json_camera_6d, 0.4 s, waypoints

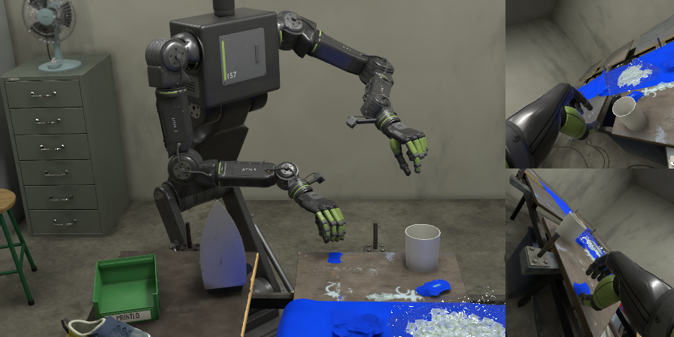R 218 186 1944, 25 97 -6, 57 -20 -79, 38, tips 15 20 125, 21 73 125, 4 73 125, -13 74 122, -28 76 109. L 425 3 1905, 27 96 -6, -39 16 91, 14, tips 15 -26 124, 15 -67 125, 7 -44 74, -10 -41 66, -21 -39 60. Camera 943, -6 -93 -37
{"right": {"position": [0.218, 0.186, 1.944], "rotation": [0.780, -0.161, 0.605, 0.574, -0.199, -0.794], "gripper": 0.038, "thumb": [0.015, 0.020, 0.125], "index": [0.021, 0.073, 0.125], "middle": [0.004, 0.073, 0.125], "ring": [-0.013, 0.074, 0.122], "little": [-0.028, 0.076, 0.109]}, "left": {"position": [0.425, 0.003, 1.905], "rotation": [-0.881, 0.220, -0.420, -0.392, 0.162, 0.906], "gripper": 0.014, "thumb": [0.015, -0.026, 0.124], "index": [0.015, -0.067, 0.125], "middle": [0.007, -0.044, 0.074], "ring": [-0.010, -0.041, 0.066], "little": [-0.021, -0.039, 0.060]}}

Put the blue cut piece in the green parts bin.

{"right": {"position": [0.219, 0.192, 1.963], "rotation": [0.905, -0.143, 0.400, 0.341, -0.316, -0.885], "gripper": 0.037, "thumb": [0.015, 0.020, 0.125], "index": [0.021, 0.073, 0.125], "middle": [0.004, 0.073, 0.125], "ring": [-0.013, 0.073, 0.122], "little": [-0.028, 0.076, 0.109]}, "left": {"position": [0.426, -0.034, 1.942], "rotation": [-0.881, 0.218, -0.420, -0.393, 0.158, 0.906], "gripper": 0.013, "thumb": [0.015, -0.027, 0.124], "index": [0.015, -0.066, 0.125], "middle": [0.007, -0.043, 0.074], "ring": [-0.010, -0.041, 0.066], "little": [-0.021, -0.039, 0.060]}}
